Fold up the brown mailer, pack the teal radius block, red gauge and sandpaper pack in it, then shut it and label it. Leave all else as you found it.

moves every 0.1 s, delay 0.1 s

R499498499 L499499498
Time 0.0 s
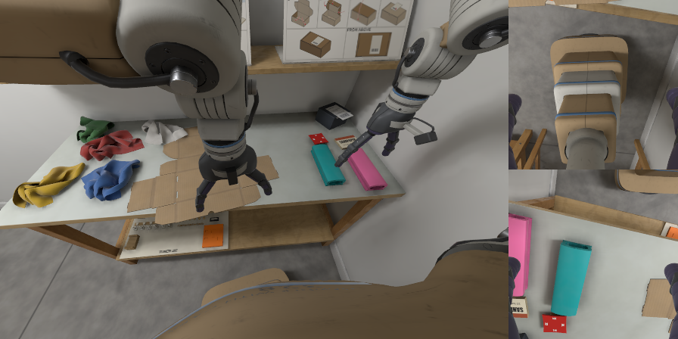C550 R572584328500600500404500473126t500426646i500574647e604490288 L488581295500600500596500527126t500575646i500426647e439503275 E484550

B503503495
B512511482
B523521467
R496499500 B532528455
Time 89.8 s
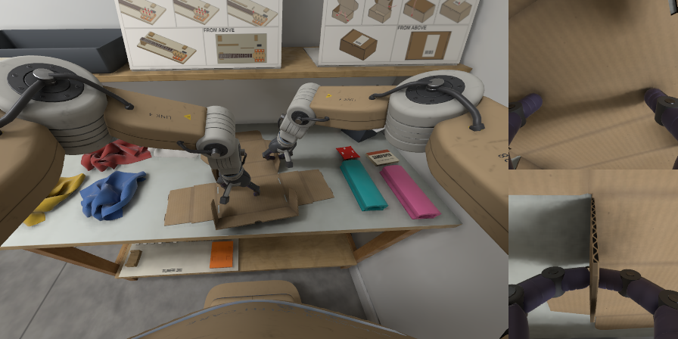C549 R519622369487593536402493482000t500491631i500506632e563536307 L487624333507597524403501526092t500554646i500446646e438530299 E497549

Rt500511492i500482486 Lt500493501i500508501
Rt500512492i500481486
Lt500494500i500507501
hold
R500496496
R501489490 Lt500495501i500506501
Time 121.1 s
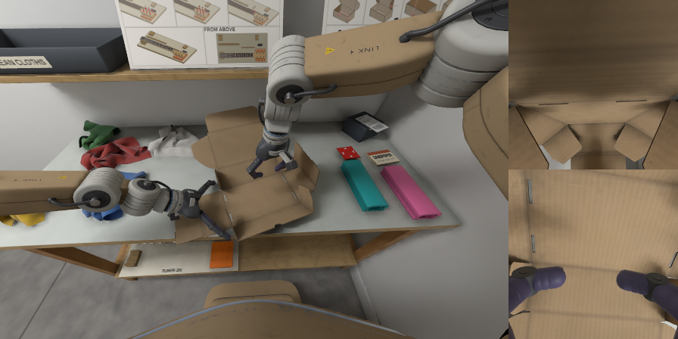C549 R509603333495600507410499456040t500469631i500527630e558515302 L473627317569568525465500594126t500601626i500398629e380552280 E497549

R500527499
R500527499
R500527499
R501525499
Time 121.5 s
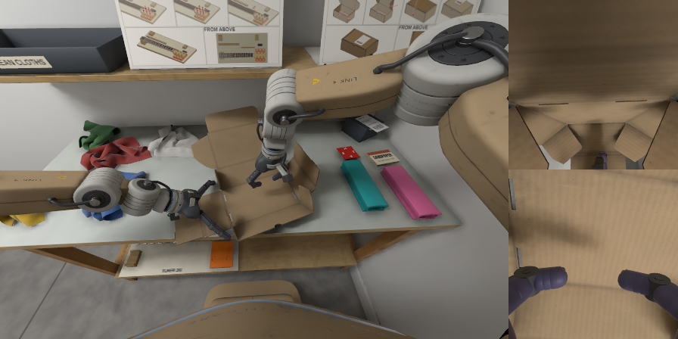C549 R509615333495600507410499456040t500471631i500528630e557523304 L473627317569568525465500594126t500601626i500398629e380552280 E497549

R502523499
R501522499
R501518499
R501513499
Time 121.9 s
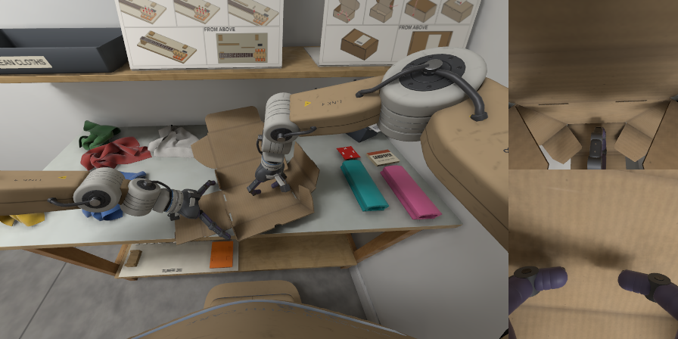C549 R509625333495600507410499456040t500471631i500528630e556530305 L473627317569568525465500594126t500601626i500398629e380552280 E497549

R501506499
R500504498500500500500
R501503498
hold
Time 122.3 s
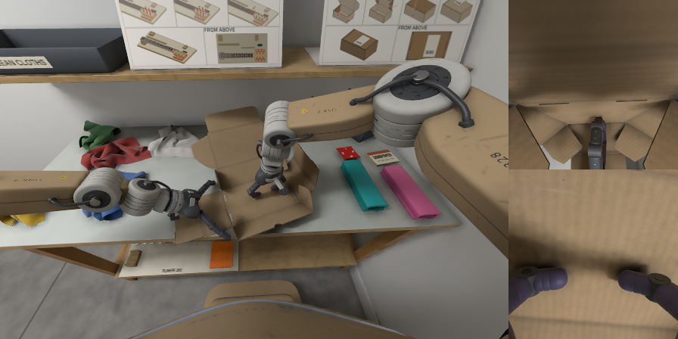C549 R509628333495600507410499456040t500471629i500528629e555532306 L473627318569568525465500594126t500601626i500398629e380552280 E497549

Ri500500502
hold
Rt500500502
Ri500501502
L502498500
Rt500501503i500501503 Le501497502
hold
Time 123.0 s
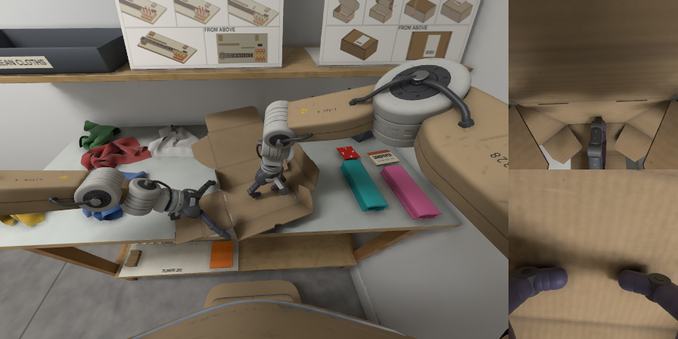C549 R509628333495600507410499456040t500471629i500528630e555532306 L474627318569568525466500594126t500601626i500398629e380552281 E497549

Rt500500503
R500504498 L504500500
R500505498 L510501502
L514501504
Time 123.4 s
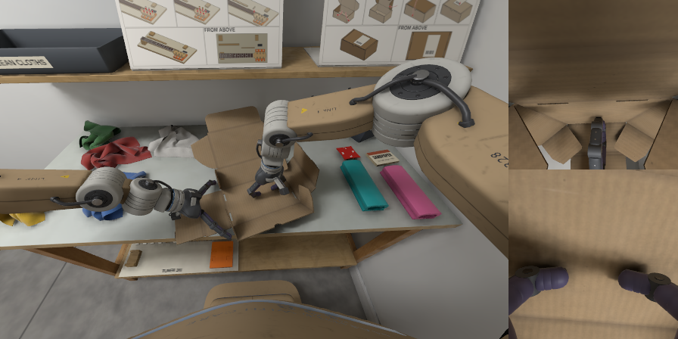C549 R509628334496600507410499456039t500472630i500528631e555532306 L475627318569568525466500594126t500601626i500398629e381551281 E497549

L515500505
L513498503t500498501i500502502
L509495501501500499500t500495504i500508506
L506493500t500491507i500516511
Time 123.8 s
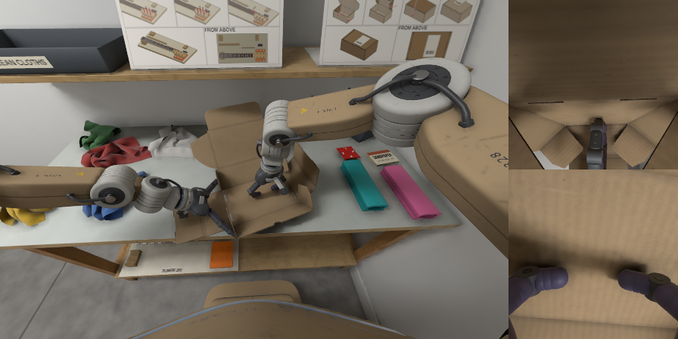C549 R509628334496600507410499456039t500472630i500528631e555532306 L479628320569568525465500594126t500601626i500398628e385553285 E497549

L505492500501500499500t500488509i500519513
L505491501501500499500t500484510i500526515
Ri500503502 L505491501501500498500t500485509i500525513
L505492500t500485508i500526511
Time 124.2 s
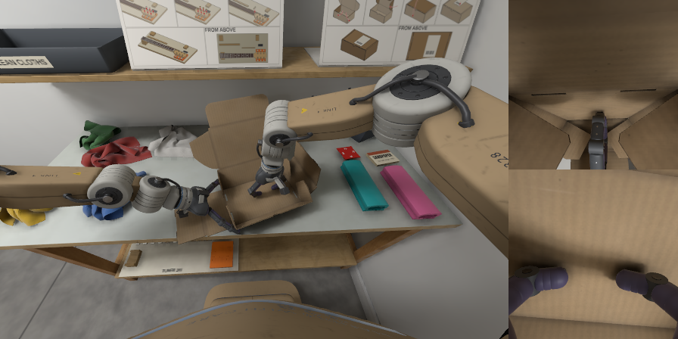C549 R510628334496600508410500456038t500472630i500526630e555532306 L480626320570567526465500594126t500592633i500409637e385552284 E497549

Rt500499502i500505502 L504492500t500483510i500527509
L504492500501500499500i500522507
L504493500t500485508i500520507
Ri500506502 L503493500500500498500t500476510i500527509
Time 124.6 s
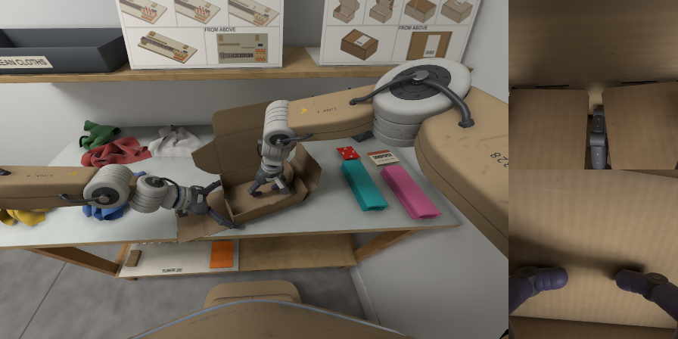C549 R510628334496600508410500456038t500472630i500526630e555532306 L480624319571566526466499594126t500583639i500422642e384552283 E497549

Ri500506503 L503493500500500498500t500483509i500521509
L503493499t500493504i500509504
Ri500507503 Lt500503498i500500499
L503494499t500499501i500499500
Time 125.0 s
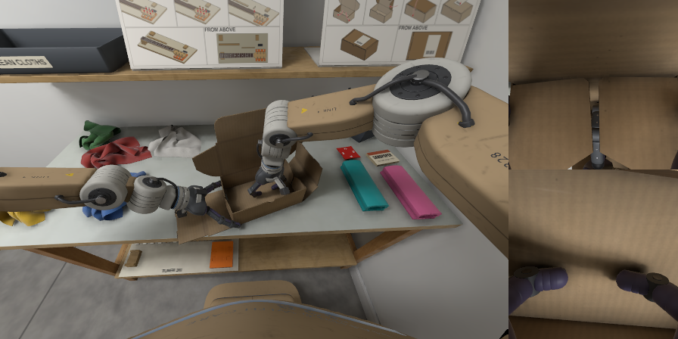C549 R510628334496600508410500456038t500471630i500526630e555532306 L479623319571565527465500594126t500581642i500423644e383552282 E497549

Ri500507503 Lt500495503i500503502
Rt500499503 Lt500492504i500509504
L501496499t500493503i500509504
L501495499t500495503i500508504
